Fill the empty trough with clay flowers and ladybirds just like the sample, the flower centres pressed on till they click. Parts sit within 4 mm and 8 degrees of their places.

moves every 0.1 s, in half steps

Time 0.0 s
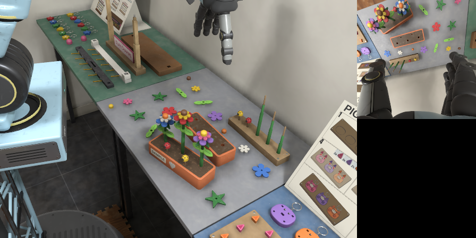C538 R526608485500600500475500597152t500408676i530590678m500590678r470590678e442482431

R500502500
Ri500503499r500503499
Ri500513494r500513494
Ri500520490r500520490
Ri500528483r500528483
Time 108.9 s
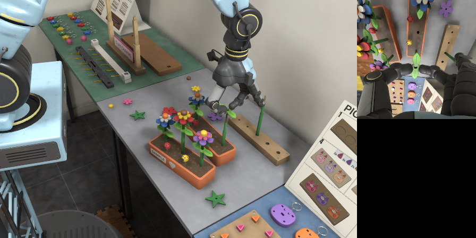C538 R535647454500600499582501557012t500480658i530601674m500515660r470608670e461492436

R500510500
R500510500
R499512498
R499520498
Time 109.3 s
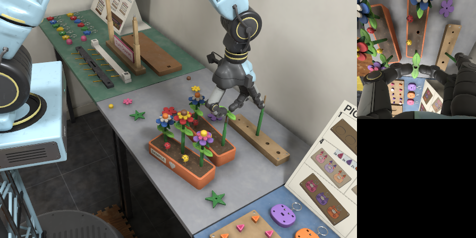C538 R536648453500600499582501557012t500480658i530601674m500515660r470608670e462493437

R500528500
R500538500
R500542500
R498546501
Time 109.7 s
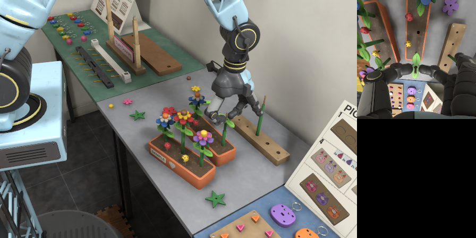C538 R535656454500600499582501557012t500480658i530601674m500515660r470608670e467496438

R500546500
R500540500
R500530500
R498516501
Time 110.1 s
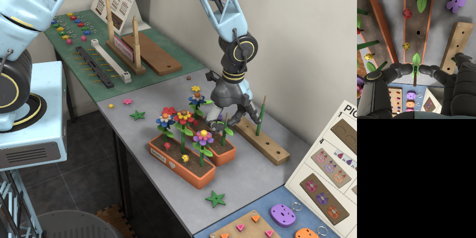C538 R536663454500600499582501557012t500480658i530601674m500515660r470608670e472500439

hold
hold
R502502499t500503499i500499500m500497499r500502498
R502504499t500501500m500499500r500501499
Rt500499500i500501500m500501500r500501500
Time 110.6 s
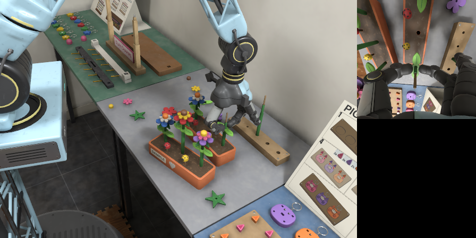C538 R536664454500600499582501557012t500480658i530600674m500515660r470605672e473501439

Ri500501500
R500500500t500498500m500501500
R500498500t500496500i500509494m500505500r500509494
R500490500t500498500i500515490r500512491
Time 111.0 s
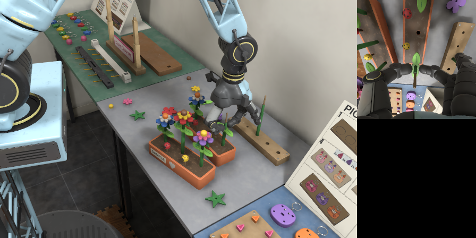C538 R536664454500600499582501557016t500478658i530603673m500517660r470609669e472501439

R498478501i500516489m500504500r500512491
R498458501i500513491r500510492
R499440496501500502500i500510493m500501500
R500422485501498502500t500496500i500506495m500504500r500504496
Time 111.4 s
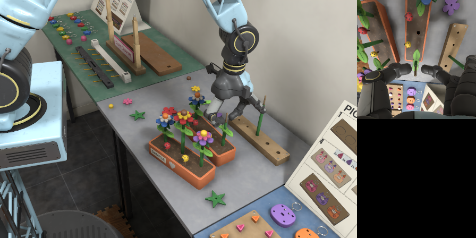C538 R535655454500600499582501557021t500477658i530622660m500521660r470622659e467496437

R500416471503496503500t500494500m500506500
R495438443506490505500i500502498r500502498
R495470414509484508500i500503497r500505496
R495504399511482509500
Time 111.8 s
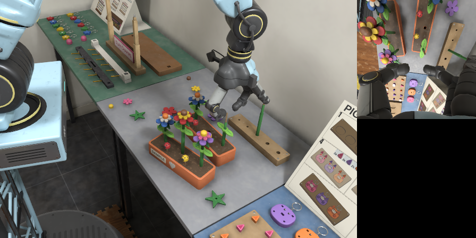C538 R534642445498600502579501562031t500472658i530622660m500526660r470621660e459490427

R494524397511482509500r500502498
R492534398511482507500i500504496e521512444
R493538400509482508500
R489548407507482508500
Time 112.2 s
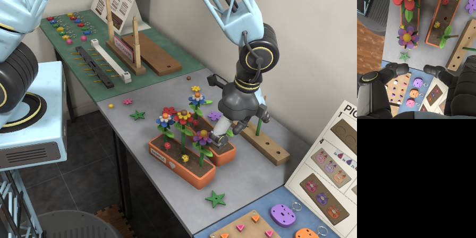C538 R533646423491599509569500572033t500471658i530622660m500527660r470625657e464493414

R488562418507484508500
R487580441506488507500i500503497
R485594463504492505500
R484600488i500504496
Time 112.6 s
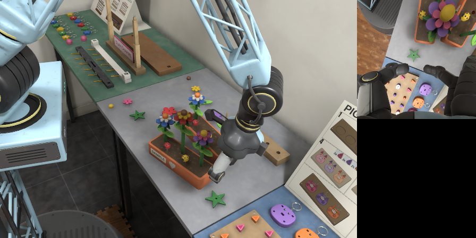C538 R530663407483598513561500580033t500470658i530621660m500527660r470625657e476502404

R485598505
R486584508
R488568508
R492546507
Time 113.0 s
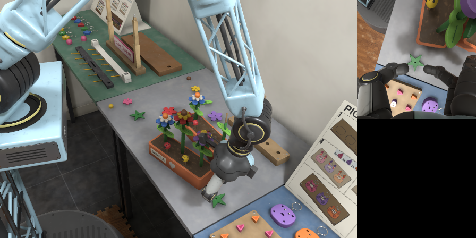C538 R527679408483598513560500580033t500471658i530621660m500527660r470625657e486512402

R493528506
R497514503
hold
hold
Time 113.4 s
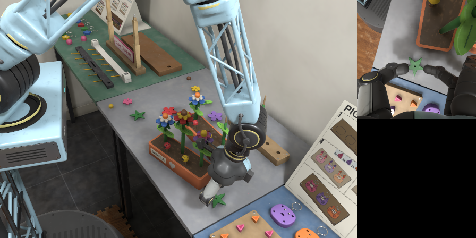C538 R526685409483598512560500580033t500471658i530621660m500527660r470625657e488514402

hold
R499516498
R498530499
R498534499
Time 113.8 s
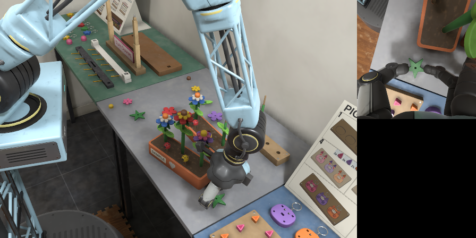C538 R526688409483598513560500580033t500471658i530621660m500527660r470625657e490516401

R499526498t500502500i500503497m500498500
R499516498t500505500m500495500
R500508500t500505500m500495500
Rt500504500m500495500
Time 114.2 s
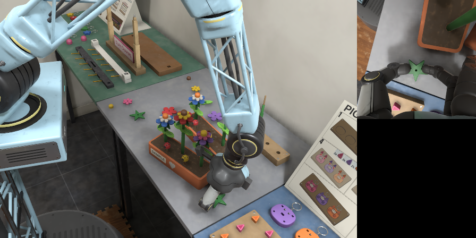C538 R526691409483598512560500580026t500474658i530620661m500523660r470625657e492519400

Rt500503500m500495500
Rt500499500m500498499
Rt500501498i500501499m500495497r500494505
R500498500i500497503r500493506
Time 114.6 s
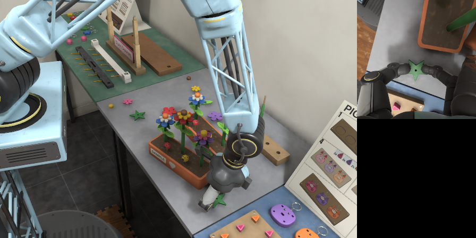C538 R526691409483598512560500580024t500474658i530619662m500521660r470622659e492519401

R500488500t500503499i500496503r500493506
R501474498i500497502m500496499r500492506
R505462494i500498502r500493505
R510440493i500495503r500494504
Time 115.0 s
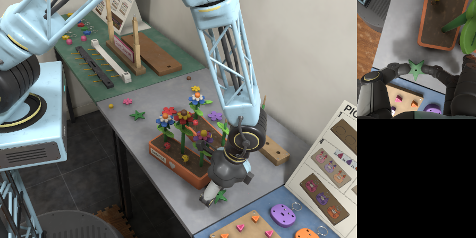C538 R526684408483598512560500580024t500474658i530615665m500521660r470613666e489515401

R516418489r500494504
R517404489i500496503r500494504
R517402489i500494504m500495498r500494504
R519402501501496502500t500503498i500494504r500495503e437446521
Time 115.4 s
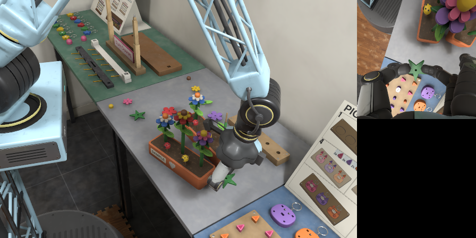C538 R530663406484598512560500580024t500474658i530608670m500521660r470606671e477504402

R520404517501490502500i500496502r500496502
R522416546500482500500i500497502r500496502
R521432569500474500500i500497502r500496502
R518452589501470502500
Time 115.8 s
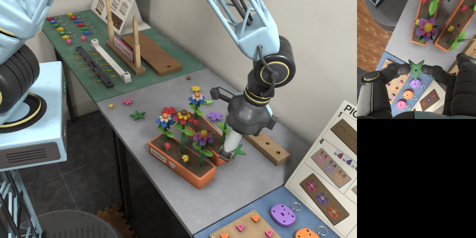C538 R534646416482598510548500588024t500474658i530604672m500521660r470602673e468496408

R517468597501468502500
R515476600500466500500
R515476600500466500500
R515478600500466500500
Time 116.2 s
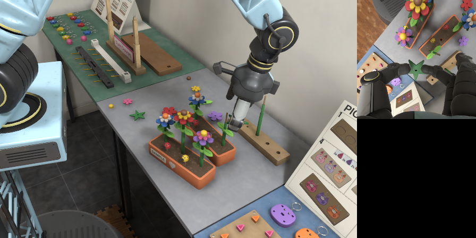C538 R538640438480598505524500597024t500474658i530603673m500521660r470601673e468495417

R514484596501468502500
R508504577500474500500
R500524554502482499500
R495530526
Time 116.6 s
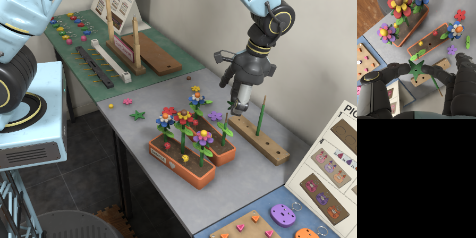C538 R539641452479598501508500600024t500474658i530603673m500521660r470601673e471498423

R496526507
R498516501500500500500
hold
R500500500
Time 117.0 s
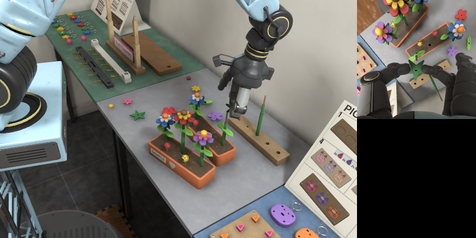C538 R538644453479598501507500600024t500474658i530603673m500521660r470601673e473499424

R499500498
hold
hold
R488504502501500496500
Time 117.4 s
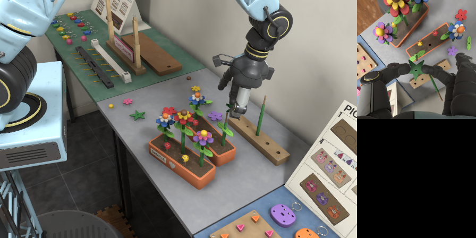C538 R538644453479598501507500600024t500474658i530603673m500521660r470601673e473499424

R476506503500500494500
R472506504500500494500
R480506504501502496500
R490508501
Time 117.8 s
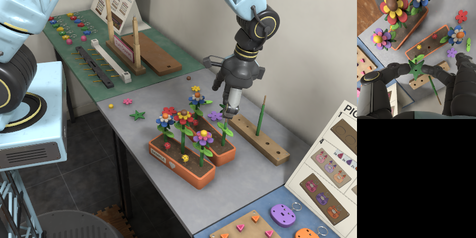C538 R533645453484599502508499600024t500474658i530603673m500521660r470601673e469496424

R496510499499500498500
R500514500
R500512500
R500510500
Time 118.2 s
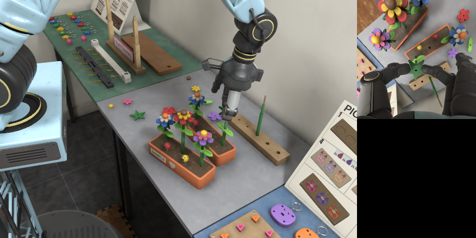C538 R533647453484599502508500600024t500474658i530603673m500521660r470601673e469497425

R500510500
R500510500
R500512500
R500522500
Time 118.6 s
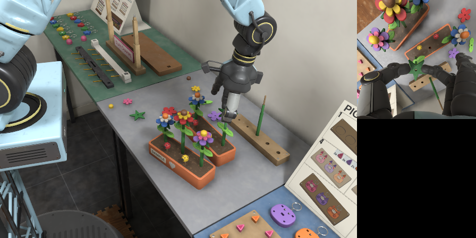C538 R533648453484599502508500600024t500474658i530603673m500521660r470601673e471497425

R500532500
R500534500
R500528500
R500518500
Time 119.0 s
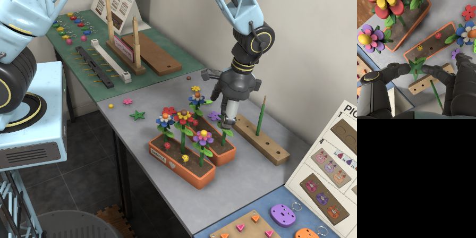C538 R533655453484599502508500600024t500474658i530603673m500521660r470601673e474500425

hold
hold
hold
Rt500502499m500497499
R500504500t500501500m500499500
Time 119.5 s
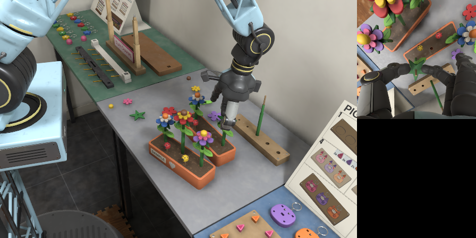C538 R533655453484599502508500600024t500474658i530603673m500521661r470601673e475501425

Rt500499500m500501500
hold
R500500500t500498500m500502500
R500498500t500496500i500507496m500505500r500508496
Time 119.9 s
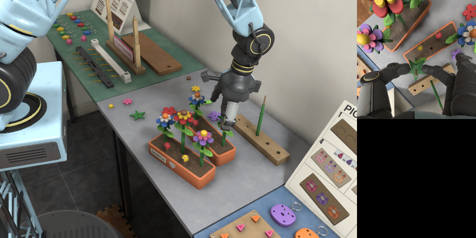C538 R533656453484599502508500600026t500473658i530603673m500522661r470601673e475501425

R500490500i500514491r500515491
R500480500t500498500i500516488r500516489
R499460502i500513490r500513490
R499444511500498500500i500509492r500510492
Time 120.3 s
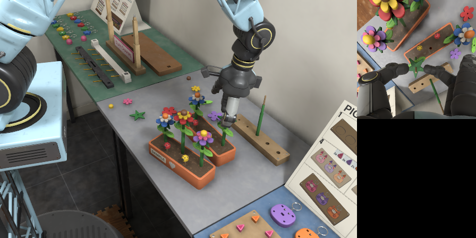C538 R533651454484599502508500600033t500470658i530617664m500527661r470617663e472498425

R501444537500494500500t500497500i500508493m500504499r500507494
R500460565499490498500t500494500m500507499
R500498585499486498500t500492502i500505496m500508501r500502498
R500532590499486498500t500494502
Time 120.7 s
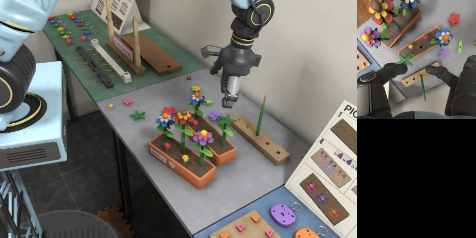C538 R533642466486599500501500600043t500466658i530623659m500532660r470624657e468496429

R502554589499486498500i500502498
R502558589501486498500
R502556589501486496500
R501558587501486496500
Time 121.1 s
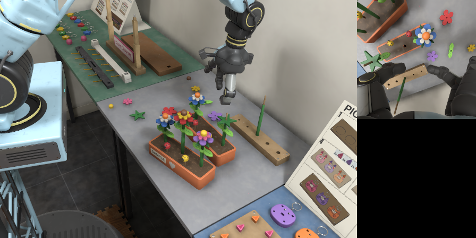C538 R534654485487599499490500600049t500462660i530625657m500535661r470624657e476504440

R501564581501486496500
R501572573501488498500e527540555
R500582556501492498500
R501588544501494498500
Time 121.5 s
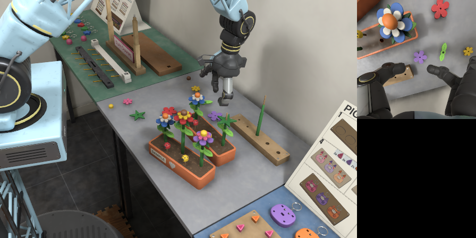C538 R534668500489599497482501598050t500462660i530625657m500535661r470624657e484515452

R499580523501496498500
R499566511
R499546504
R500530500
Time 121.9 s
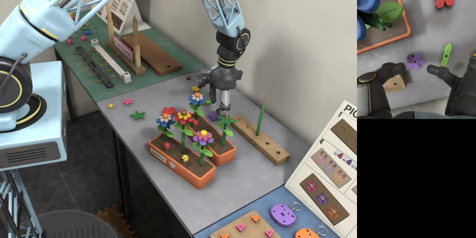C538 R534682504489599497480500598050t500462660i530625657m500535661r470624657e490524458

hold
R499504498
hold
hold
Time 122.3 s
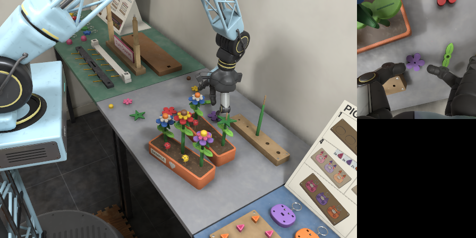C538 R534684504490599498480500598050t500462660i530625657m500535661r470624657e490525458

R500518500
R500532500
R500536500
R499526498t500502498m500499499
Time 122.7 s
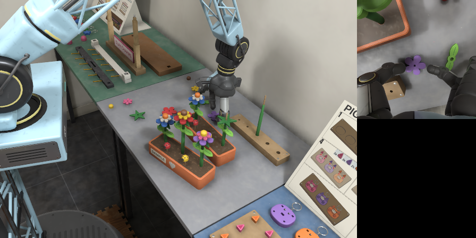C538 R534690504489599498480500598049t500462660i530625657m500535661r470624657e492528460

R499514498t500505498m500495499
R500508500
hold
Rt500499500i500499501m500497499
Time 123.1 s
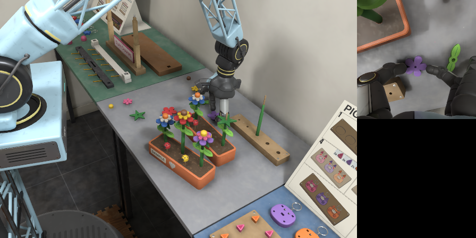C538 R534691504490599498480500598044t500465658i530625657m500532661r470624657e493529460

R500498500t500501500i500495505m500495498r500496504
R500488500i500493506r500493506
R499470498t500502499i500492506m500495498r500492506
R499450498t500503498i500493506r500492506
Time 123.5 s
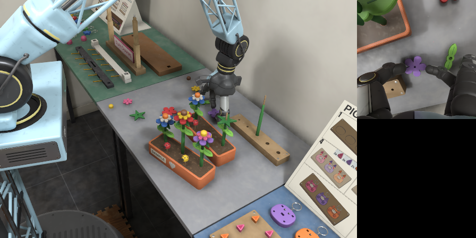C538 R534686504490599498480500598044t500464659i530614666m500531660r470617663e492527459

R501424496500504500500i500496503r500492506
R503406489500508500500r500492505
R504400472500518500500i500499501r500492505
R506408457501528502500i500498501r500492505
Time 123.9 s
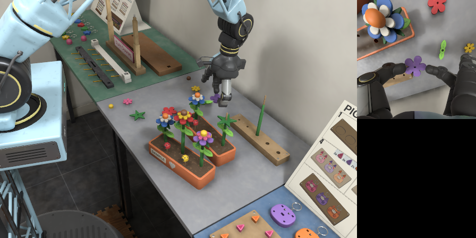C538 R535666500490600499490500599044t500464658i530612667m500531660r470607669e484515453

R507426446501534502500i500499501r500493504
R508442441501536502500m500496499r500494503
R508456441498538501500
R508464441498538501500
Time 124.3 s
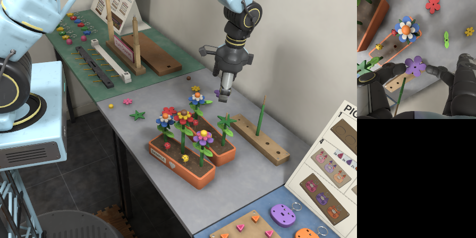C538 R536654488490600502517500599044t500464658i530609669m500531660r470601673e476504444

R508468441499538502500
R508466441501538502500
R509466439500538500500
R508466441500536500500
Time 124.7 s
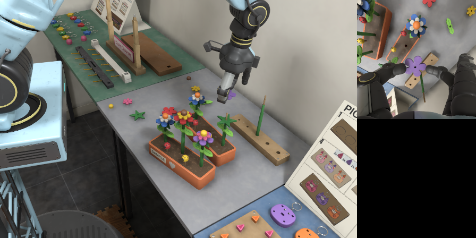C538 R538646475491599505544499590044t500464658i530610669m500531660r470600673e470499438

R508468441498536501500
R508468441498538501500
R506466442500538500500
R505468440500538500500
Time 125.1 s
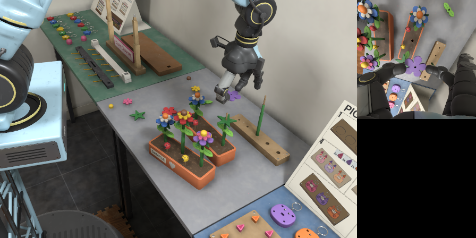C538 R539639462493599507567499574044t500464658i530610669m500531660r470600673e464494433

R508476441499536502500
R509490445499534502500
R507516454500530500500
R504538465500522500500
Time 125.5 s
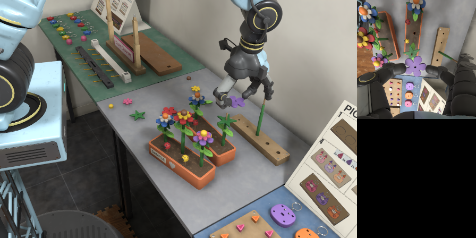C538 R540638451494599509583500556044t500464658i530610669m500531660r470600673e462492429

R501542481498512501500
R502532493
R500516500
hold
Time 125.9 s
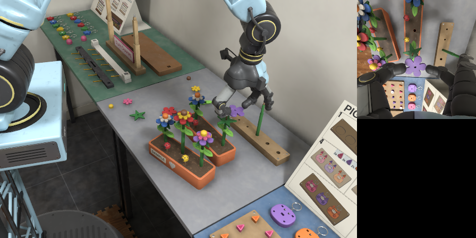C538 R541644450494599508585500553044t500464658i530610669m500531660r470600673e465494429

R500502500
hold
R498502501502500499500
R490504507503500497500
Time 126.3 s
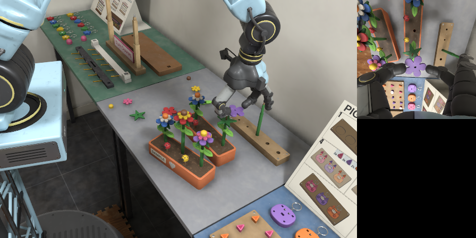C538 R541644450494599509585500553044t500464658i530610669m500531660r470600673e465494429

R479504515507500494500
R474504516507500494500
R479504513505500496500
R487508506504500499500
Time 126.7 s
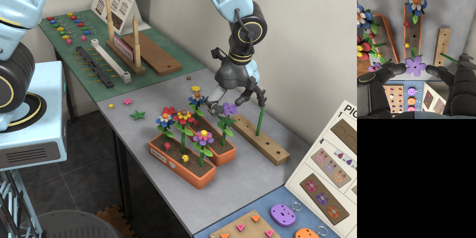C538 R536644453498599513585494553044t500464658i530610669m500531660r470600673e462492428

R496512501
R500514500
R501512502
R500510500
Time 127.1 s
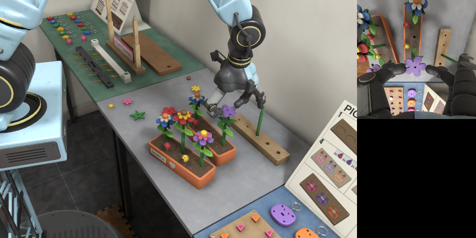C538 R536647454498599514585494553044t500464658i530610669m500531660r470600673e463492427

R500510500
R500510500
R500512500
R500516500
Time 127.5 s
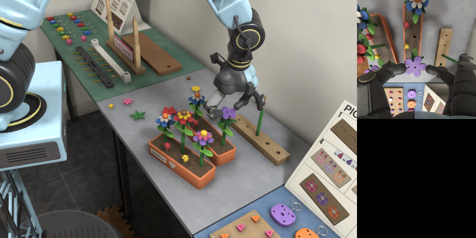C538 R536648453498599514585494553044t500464658i530610669m500531660r470600673e464493428

R500522500
R500524500
R500520500
R500512500
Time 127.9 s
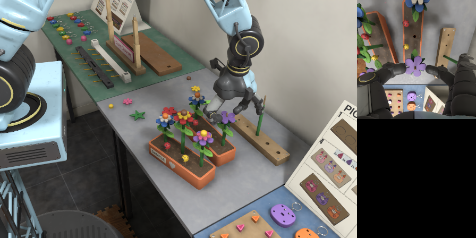C538 R536653454498599514585494553044t500464658i530610669m500531660r470600673e467495428

hold
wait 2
R500504500t500501499i500501500m500498499
Rt500501500m500499500
Rt500500501m500501500
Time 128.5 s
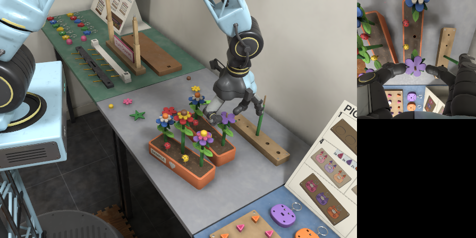C538 R536653454498599514585494553044t500464658i530609669m500532660r470600673e468495428

Rt500499502i500500501
R500500500t500498503i500500501m500502500
R500498500t500497504i500505496m500505503r500510494e483492507
R500488500t500498502i500508494r500514491e479488506
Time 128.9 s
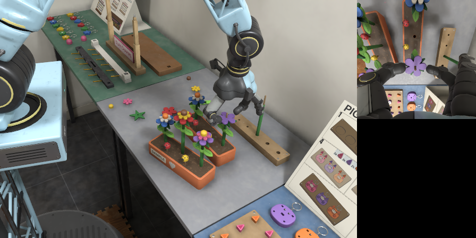C538 R536653454498599514585494553049t500462661i530610669m500534661r470602672e467495428

R498478501t500500499i500511491m500503503r500515491
R493458504500502500500i500510492r500511493
R481446514498504501500t500500499r500509494
R456458536498508499500t500499500i500505496r500507494
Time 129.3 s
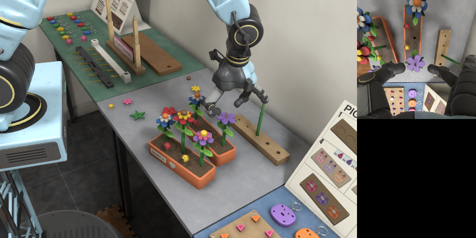C538 R535646454498599514585494552052t500462661i530620662m500537664r470618663e460491429

R431482556496512499500t500501498i500504497m500498497r500505495
R419506566496514501500t500505497m500495496
R418520566496514501500
R417530564496514501500m500496499
